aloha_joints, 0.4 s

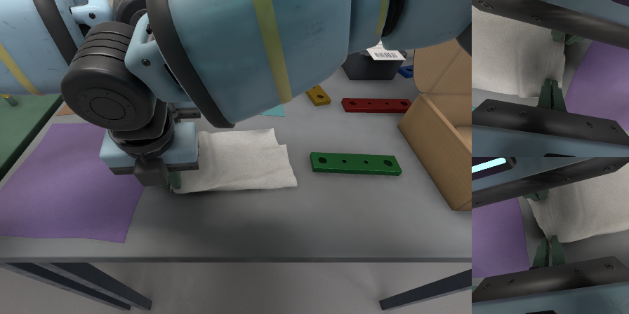R joints 151 -6 -108 92 110 -69 87, 436 107 28, 14 1 -99, 8 -100 0, 8. L joints 132 28 -93 94 101 -92 -110, 521 113 29, -7 0 -100, -7 100 0, 2. Torso joints 311. Base. Head 0 50. Camera 221 0 347, 64 0 -77, 0 -100 0
[2.300, 0.491, -1.619, 1.649, 1.765, -1.609, -1.911, 0.02, 2.630, -0.107, -1.889, 1.614, 1.912, -1.209, 1.524, 0.07, 0.311, 0.000, 0.000, 0.000, 0.000, 0.872]

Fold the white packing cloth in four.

[2.305, 0.487, -1.606, 1.631, 1.788, -1.626, -1.922, 0.04, 2.637, -0.100, -1.878, 1.612, 1.921, -1.222, 1.516, 0.07, 0.311, 0.000, 0.000, 0.000, 0.000, 0.872]
